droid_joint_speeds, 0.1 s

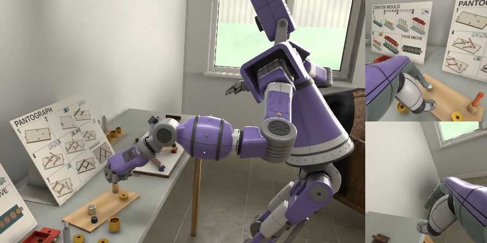R joints -41 56 48 131 10 -45 135, 395 -483 1001, 79 21 -58, 25 -97 0, 19, tips 15 23 124, 15 71 126, 7 44 74, -10 40 66. L joints -14 62 41 95 63 -48 48, 416 584 945, 36 -30 -88, -63 -77 1, 18, tips 15 -24 125, 15 -69 125, 7 -43 74, -10 -40 66. Torso joints 460. Base. Camera -103 1367 1422, 36 -88 -30, -92 -39 4

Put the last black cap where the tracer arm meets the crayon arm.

[0.00, 0.00, 0.00, 0.00, 0.00, 0.00, 0.00, 0.81, 0.000, 0.000, 0.000, 0.000, 0.000, 0.000, 0.000, 0.000, 0.000, 0.000, 0.000, 0.000, 0.29, 0.15, -0.39, -0.75, -0.05, 0.33, 0.11, 0.81, 0.000, 0.000, 0.000, 0.000, 0.000, 0.000, 0.000, 0.000, 0.000, 0.000, 0.000, 0.000, -0.001, 0.000, 0.000, 0.00]
